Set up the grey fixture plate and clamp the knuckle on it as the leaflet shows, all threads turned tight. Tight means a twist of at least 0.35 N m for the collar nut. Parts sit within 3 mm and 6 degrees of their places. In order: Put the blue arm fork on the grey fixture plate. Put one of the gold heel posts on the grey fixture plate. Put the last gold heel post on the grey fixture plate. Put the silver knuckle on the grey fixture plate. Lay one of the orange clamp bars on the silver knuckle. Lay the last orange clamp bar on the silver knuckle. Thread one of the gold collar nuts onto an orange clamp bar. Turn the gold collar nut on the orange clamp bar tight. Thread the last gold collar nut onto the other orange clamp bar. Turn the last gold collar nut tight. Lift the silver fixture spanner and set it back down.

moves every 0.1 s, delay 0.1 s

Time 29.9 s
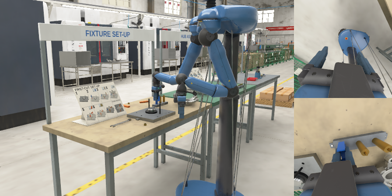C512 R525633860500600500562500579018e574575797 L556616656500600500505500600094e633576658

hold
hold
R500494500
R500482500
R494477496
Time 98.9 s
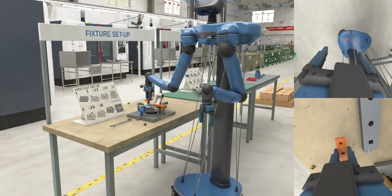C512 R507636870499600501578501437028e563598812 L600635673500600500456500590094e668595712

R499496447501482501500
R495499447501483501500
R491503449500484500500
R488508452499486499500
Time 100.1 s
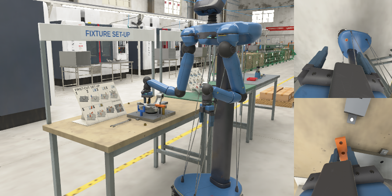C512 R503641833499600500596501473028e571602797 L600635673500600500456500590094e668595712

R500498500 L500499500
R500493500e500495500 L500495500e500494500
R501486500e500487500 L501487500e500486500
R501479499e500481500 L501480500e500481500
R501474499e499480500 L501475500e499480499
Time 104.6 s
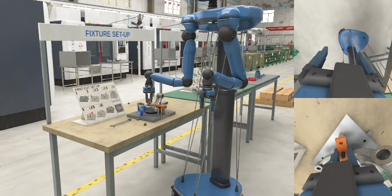C512 R506626803500600500598500520028e585579790 L600611673500600500456500590094e668570712

hold
hold
R500501500500500500515
hold
hold
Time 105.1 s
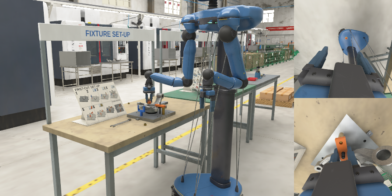C512 R506626803500600500598500520029e584579790 L600611673500600500456500590094e668570712

hold
hold
hold
R500497500
R501486500
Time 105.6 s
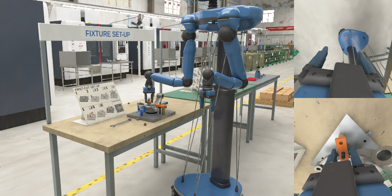C512 R506626803500600500598500520043e585579789 L600611673500600500456500590094e668570712

R501473499500498500500
R501463494501491504500
R502460487502483507500
R506468473502473507500
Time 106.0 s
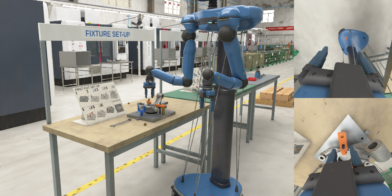C512 R507611800494600501594506533043e585579789 L600611673500600500456500590094e668570712

R509479460502465505500
R509490454502461503500
R507498454502460501500
R504503457503460499500
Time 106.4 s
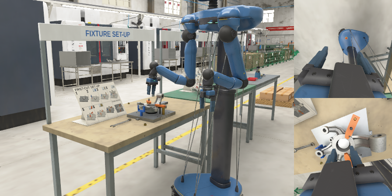C512 R511605781488599499561508579043e590579790 L600611673500600500456500590094e668570712

R503506459503459498500
R501507460502459498500
R500508461502459498500
R500509462503459497500
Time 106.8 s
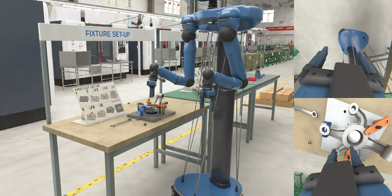C512 R511608764492600498503503600043e586579789 L600611673500600500456500590094e668570712

R499509463503460497500
R497509464502460497500
R496510465502460496500
R495512465502460497500
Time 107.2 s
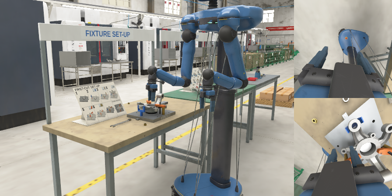C512 R510612747498600499444499583043e578578784 L600611673500600500456500590094e668570712

R493512464501460499500
R491513464500460499500
R490514463500460500500
R488516462500459500500
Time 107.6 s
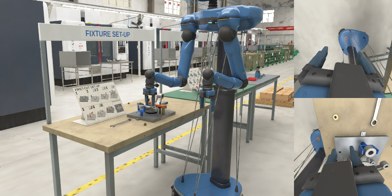C512 R506619731500600501406500534043e570577777 L600611673500600500456500590094e668570712

R486519461499460500500
R484523462499463500500
R484525465499466500500
R487523475499475501500
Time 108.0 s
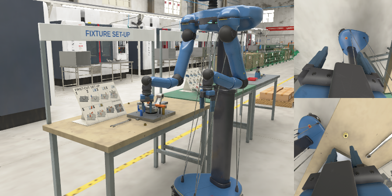C512 R501627716500600500401500483043e562573769 L600611673500600500456500590094e668570712

R492520487499485501500
R497511496500493501500
hold
hold
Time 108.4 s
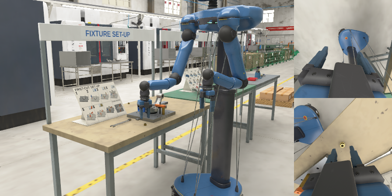C512 R498634711499600500407500463043e558570764 L600611673500600500456500590094e668570712

hold
R500501500
hold
R500505500500498499496
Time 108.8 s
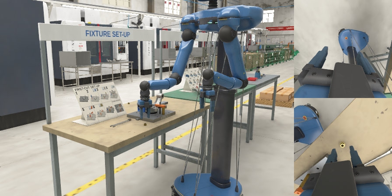C512 R498635711499600500407499463043e558571764 L600611673500600500456500590094e668570712

R500514502500495499500
R501520502500494500500
R501521502500496500500
R500518501499498500500
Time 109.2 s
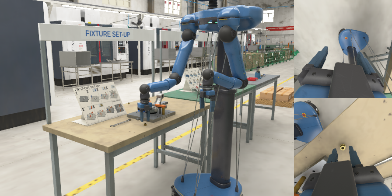C512 R498642711500600500410500456039e557570763 L600611673500600500456500590094e668570712

R500516500
R500511500500500500500
R500504500
hold
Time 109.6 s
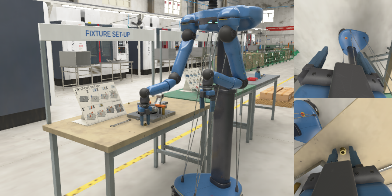C512 R498647711500600500410500456039e556570763 L600611673500600500456500590094e668570712

hold
R500500500500500500461
hold
hold
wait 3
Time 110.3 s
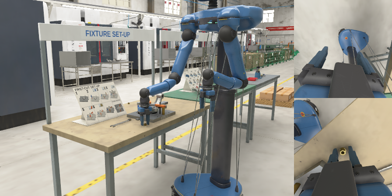C512 R498647711500600500410500456021e556570763 L600611673500600500456500590094e668570712

hold
hold
R500492501500499500500
R500477502500496500500
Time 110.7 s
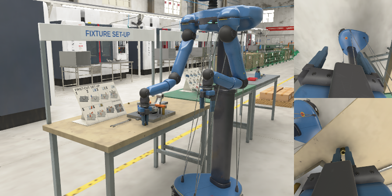C512 R498647711500600500410500456016e556570763 L600611673500600500456500590094e668570712

R500466510500491500500
R500460523500485500500
R502460534500479500500
R505466542501475500500
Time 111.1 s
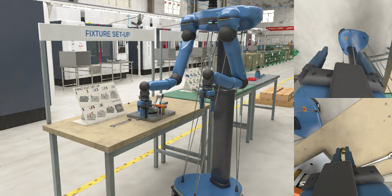C512 R498631718500600499420499440016e561573770 L600611673500600500456500590094e668570712

R509473546501473500500
R514477548501472499500
R519481548501471499500
R524484548501470500500
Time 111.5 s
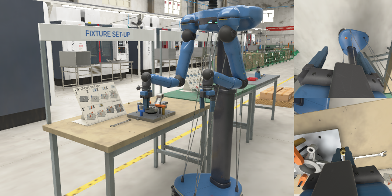C512 R502619739500600499451499413016e571577780 L600611673500600500456500590094e668570712

R529486546501471500500
R533489544500473501500
R535492539500476501500
R536495533501480501500
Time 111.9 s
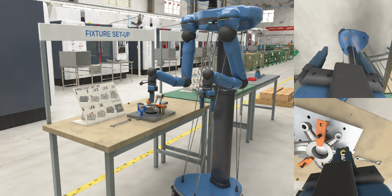C512 R515614758498600499491498400016e589579790 L600611673500600500456500590094e668570712

R531500524501485500500
R523505515501490498500
R514505508501494498500
hold
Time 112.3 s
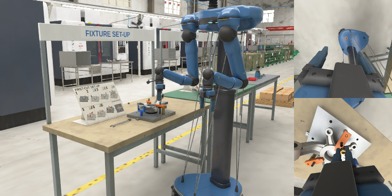C512 R528614768499600499511499401016e600578794 L600610673500600500456500590094e668570712

hold
hold
hold
R501502500
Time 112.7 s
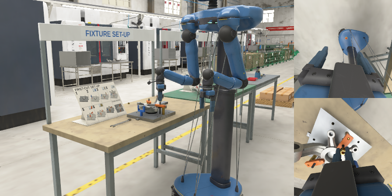C512 R528614768500600500512500401016e600578794 L600611673500600500456500590094e668570712

R501504499
R500505499
R499506500
R500507500
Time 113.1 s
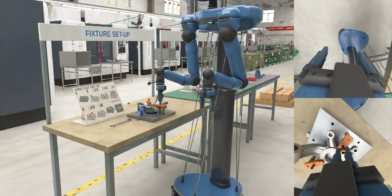C512 R528616768500600500512500401016e601578794 L600611673500600500456500590094e668570712

R501507500
R500507500
R500507500
R500506500
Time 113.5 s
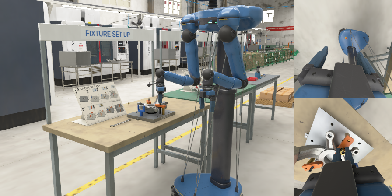C512 R528619768500600500512500401016e602578795 L600611673500600500456500590094e668570712

R500505500500504500500
R500503500500523500500
R500503500500544500500 L500500500
R500503500500553500500
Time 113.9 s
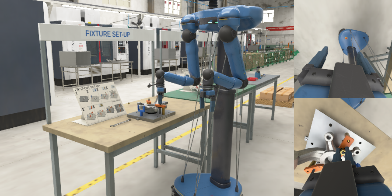C512 R528621768500600500488500401016e602578795 L600611673500600500456500590094e668570712

R500503500500554500500
R500503500500554500500
R500503500500555500500
R500503500500555500500
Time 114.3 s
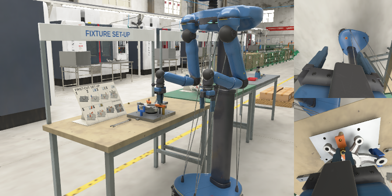C512 R528621768500600500419500442016e602578795 L600611673500600500456500590094e668570712

R500503500500555500500
R500503500500555500500
R501503500500554500500
R501503500500554500500
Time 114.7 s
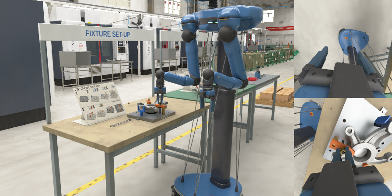C512 R528621768500600500402500521016e601578795 L600611673500600500456500590094e668570712

R501503500500555500500
R501503500500555500500
R501503500500555500500
R501503500500555500500
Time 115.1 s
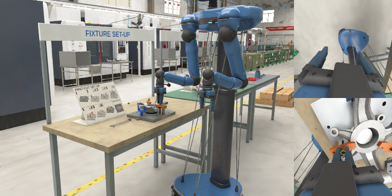C512 R528621768500600500450500587016e601578795 L600611673500600500456500590094e668570712

R501503500500555500500
R501503500500554500500
R501503500500554500500
R501503500500555500500
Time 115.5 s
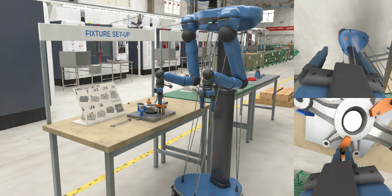C512 R528621768500600500531500595016e601578795 L600611673500600500456500590094e668570712

R501503500500555500500
R501503500500554500500
R501503500500555500500
R501503500500555500500
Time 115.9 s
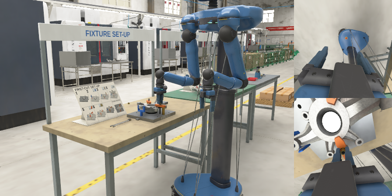C512 R528621768500600500591500541016e601578795 L600611673500600500456500590094e668570712

R501503500500554500500
R501503500500554500500
R501503500500555500500
R500503500500555500500
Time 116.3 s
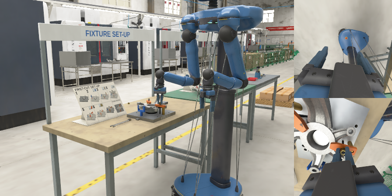C512 R528621768500600500592500461016e602578795 L600611673500600500456500590094e668570712

R500503500500551500500
R500503500500532500500
hold
R500503500500502500500
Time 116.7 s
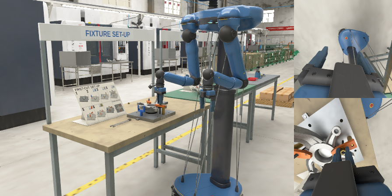C512 R528621768500600500554500416016e602578795 L601611673500600500456500590094e668570712

hold
R500503500500500500510
hold
hold
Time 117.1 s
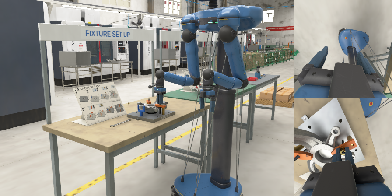C512 R528621768500600500554500416017e602578795 L600611673500600500456500590094e668570712

hold
R500499500500496500500
R501497500500476500500
R501496500500455500500
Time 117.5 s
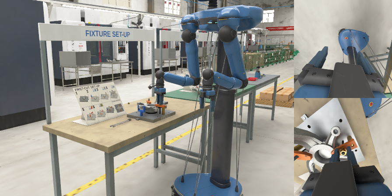C512 R528621768500600500560500420026e602578795 L600610673500600500456500590094e668570712

R500498500500446500500
R499499500500444500500
R500500500500443500500
R500500500500443500500
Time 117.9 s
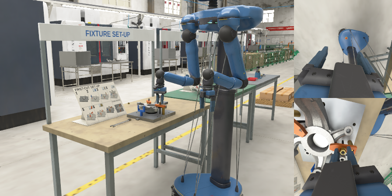C512 R528621768500600500600500490026e602578795 L600610673500600500456500590094e668570712

R500500500500444500500
R500500500500444500500
R500500500500443500500
R500500500500443500500
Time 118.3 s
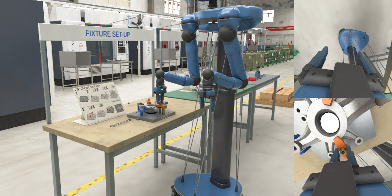C512 R528621768500600500571500570026e602578795 L600611673500600500456500590094e668570712

R500500500500444500500
R500500500500444499500
R500500500500443499500
R500500500500443500500
